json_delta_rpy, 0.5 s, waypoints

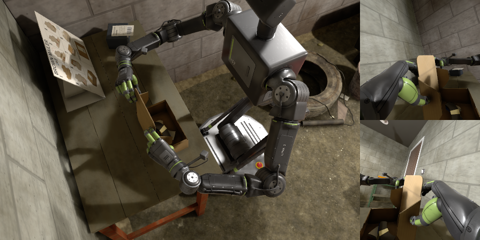R 508 -105 995, -4 83 -56, 43 52 74, 70, tips 14 4 124, 23 89 126, 6 89 126, -10 40 66, -21 39 59. L 501 95 994, -1 -83 -55, -45 50 -74, 70, tips 15 -4 125, 23 -89 125, 7 -89 125, -10 -40 66, -21 -39 59. Base. Camera 605 584 1995, -19 -45 -87, -91 42 -2

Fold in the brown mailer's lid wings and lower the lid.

{"right": {"position": {"x": -10.1, "y": 8.4, "z": -9.6}, "rotation": {"roll": 5.4, "pitch": -4.4, "yaw": -3.1}, "grip": 0.72, "thumb": {"thumb_x": 1.0, "thumb_y": 0.5, "thumb_z": 0.1}, "index": {"index_x": -0.1, "index_y": -0.6, "index_z": 0.0}, "middle": {"middle_x": -0.1, "middle_y": -0.4, "middle_z": -0.4}, "ring": {"ring_x": 0.0, "ring_y": 0.0, "ring_z": -0.3}, "little": {"little_x": 0.5, "little_y": 0.1, "little_z": -0.7}}, "left": {"position": {"x": -10.1, "y": -9.5, "z": -9.8}, "rotation": {"roll": -5.5, "pitch": -4.4, "yaw": 2.7}, "thumb": {"thumb_x": 0.3, "thumb_y": -0.9, "thumb_z": -0.8}, "index": {"index_x": 0.0, "index_y": 0.3, "index_z": 0.0}, "middle": {"middle_x": 0.0, "middle_y": -0.2, "middle_z": 0.0}, "ring": {"ring_x": -0.1, "ring_y": -0.4, "ring_z": -0.5}, "little": {"little_x": 0.5, "little_y": -0.1, "little_z": -0.8}}, "base": {"forward": -0.1, "left": 0.0, "turn_left": 0.0}}
